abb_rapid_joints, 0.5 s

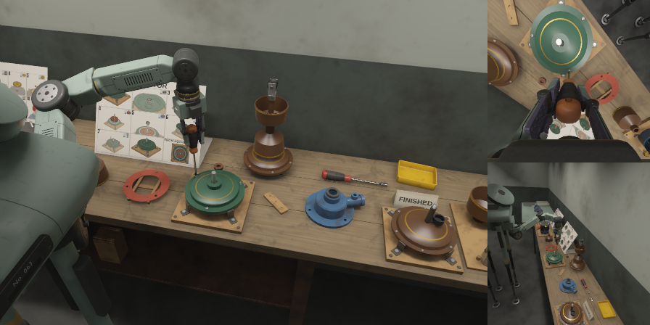R joints -33 111 74 100 67 101 -117, 662 -173 228, 0 0 -100, -71 71 0, 30. Torso joints 595. Base. Camera -224 -529 934, 74 16 -65, 22 -98 1
MoveAbsJ [-32.6,110.8,74.1,99.8,66.5,101.1,-117.3], vmax, fine, tool0;
g_MoveTo 30.5;
Set_torso [594.7];
Set_base [0.0,0.0,0.0];

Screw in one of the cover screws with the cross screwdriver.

MoveAbsJ [-31.9,107.5,71.7,100.1,69.0,104.3,-50.8], vmax, fine, tool0;
g_MoveTo 21.4;
Set_torso [593.9];
Set_base [0.0,-0.2,0.0];
